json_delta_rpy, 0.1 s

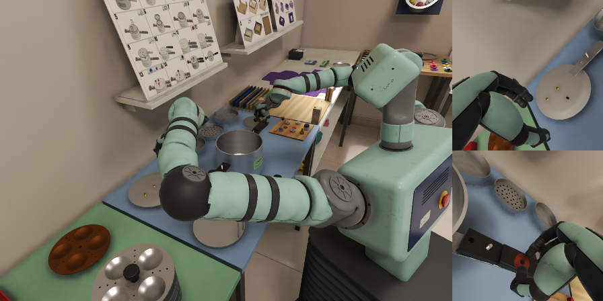R 639 -92 131, 0 0 -100, 100 0 0, 8, tips 15 24 91, 15 52 92, 5 38 54. L 539 388 216, 0 0 -100, -91 -42 0, 44, tips 12 -11 105, 17 -67 105, 3 -68 105. Base. Camera -109 621 685, 68 -47 -56, -59 -80 -5

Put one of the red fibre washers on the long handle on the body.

{"right": {"position": {"x": 0.7, "y": 12.1, "z": 0.7}, "grip": 0.00}, "left": {"position": {"x": 0.0, "y": 0.4, "z": -0.1}, "grip": 0.54}}
